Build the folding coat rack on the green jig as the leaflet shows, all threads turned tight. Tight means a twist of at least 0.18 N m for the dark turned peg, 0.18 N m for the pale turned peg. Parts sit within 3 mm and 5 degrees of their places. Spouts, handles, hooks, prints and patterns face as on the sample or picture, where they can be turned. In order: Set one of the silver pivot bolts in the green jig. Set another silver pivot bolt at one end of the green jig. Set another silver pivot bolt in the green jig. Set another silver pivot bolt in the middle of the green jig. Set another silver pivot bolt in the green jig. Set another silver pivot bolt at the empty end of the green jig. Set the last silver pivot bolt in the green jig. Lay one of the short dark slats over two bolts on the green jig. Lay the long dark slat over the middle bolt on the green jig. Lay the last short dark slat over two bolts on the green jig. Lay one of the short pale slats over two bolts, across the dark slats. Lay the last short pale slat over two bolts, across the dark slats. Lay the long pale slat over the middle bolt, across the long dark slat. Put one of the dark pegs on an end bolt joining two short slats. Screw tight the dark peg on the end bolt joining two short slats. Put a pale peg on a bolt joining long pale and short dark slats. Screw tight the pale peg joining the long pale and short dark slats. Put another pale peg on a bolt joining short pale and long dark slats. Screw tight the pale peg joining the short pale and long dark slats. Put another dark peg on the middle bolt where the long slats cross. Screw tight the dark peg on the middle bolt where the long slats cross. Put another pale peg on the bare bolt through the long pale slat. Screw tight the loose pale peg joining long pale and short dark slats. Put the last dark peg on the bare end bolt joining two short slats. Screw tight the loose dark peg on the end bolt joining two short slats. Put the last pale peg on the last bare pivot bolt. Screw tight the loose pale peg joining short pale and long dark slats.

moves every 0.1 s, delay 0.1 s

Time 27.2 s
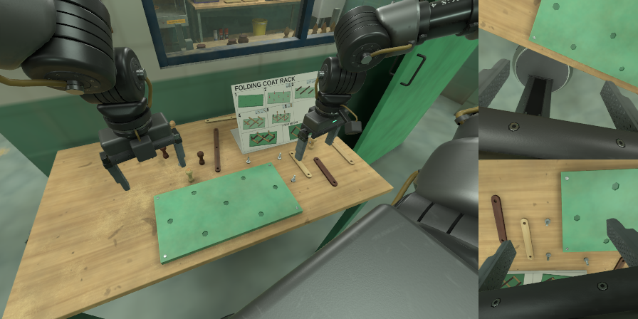C546 R555605358500600500415500448110e607511335 L456590323500600500585500552110e430489269

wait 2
Re500498502 Le500499502
R500501500e499496504 L500501500e499497504
Re499494505 Le499494506
Re498493506 Le499493507
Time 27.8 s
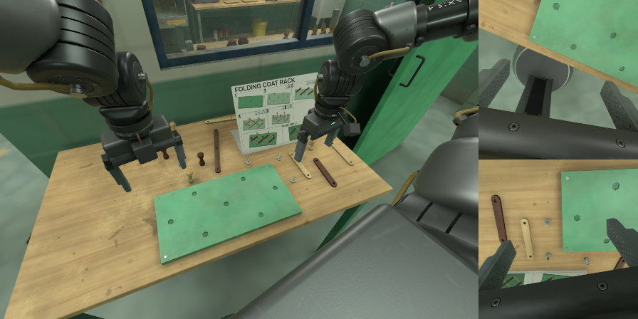C546 R556608358500600500415500448110e607513336 L456592323500600500585500552110e430491270

Re498492507 Le498492508
Re498491508 Le498492509
Re497490508 Le499490510
Re497490509 Le499490510
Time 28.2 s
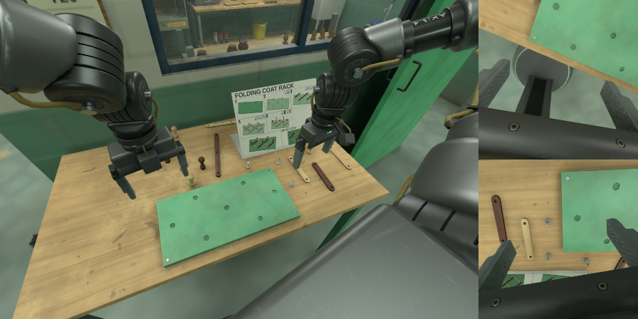C546 R555616358500600500415500448110e606517340 L456600323500600500585500552110e429495274

Re497490509 Le499491510
Re496490508 Le499492509
Re496490507 Le499492508
Re497492506 Le499493507
